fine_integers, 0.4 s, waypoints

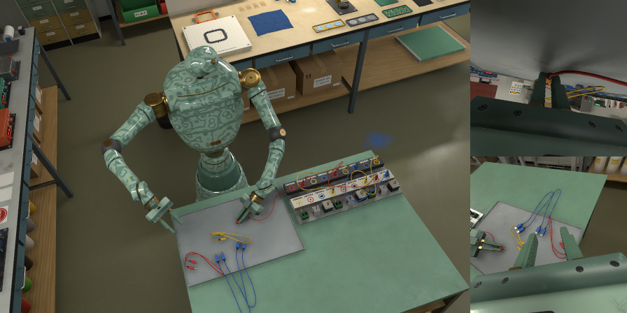R 658 -294 244, 66 48 -58, 58 -82 -1, 40. L 588 -13 19, 30 -76 -57, 93 37 0, 11. Base. Camera 1535 -170 1640, -63 12 -77, 29 95 -9
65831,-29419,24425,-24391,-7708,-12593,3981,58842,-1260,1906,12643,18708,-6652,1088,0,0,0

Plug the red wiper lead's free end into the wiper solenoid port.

65889,-29411,24423,-24394,-7710,-12589,3981,58848,-1212,2256,12687,18773,-6623,0,-7,-17,1
